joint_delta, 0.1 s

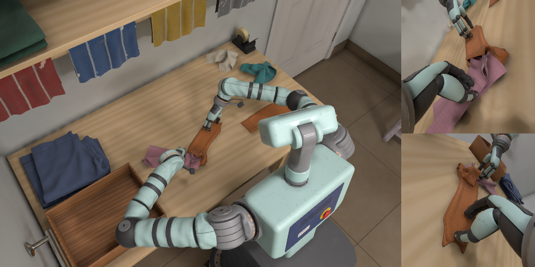R joints 66 41 -50 77 121 -84 -34, 545 -90 819, 0 0 -100, -12 99 0, 40, tips 13 13 104, 18 66 106, 4 66 106. L joints 55 62 -56 119 71 -61 42, 474 133 820, 1 -2 -100, -71 71 -2, 10, tips 13 -28 104, 18 -50 105, 3 -50 105. Torso joints 194. Base. Camera -114 496 2052, 44 -35 -83, -60 -80 2

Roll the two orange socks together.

R500500500500500500500499t500499500m500500500 L496496498496494504497501t500500500i500500500m500500500 B500500500
